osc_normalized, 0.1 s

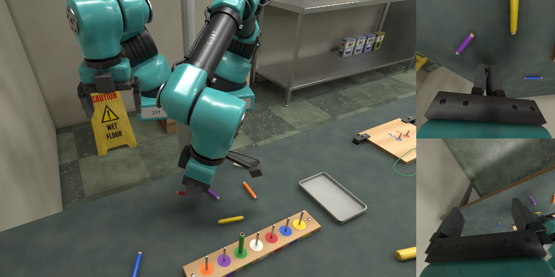R 553 -236 183, 0 0 -100, 0 100 0, 94. L 711 -79 55, -8 -25 -97, 91 -42 3, 8. Camera 1130 -121 485, -80 13 -58, 17 98 -1

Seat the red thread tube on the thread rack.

[0.000, 0.000, 0.000, 0.000, 0.000, 0.000, -1.00, 0.018, 0.052, 0.060, 0.095, -0.062, -0.025, 1.00]
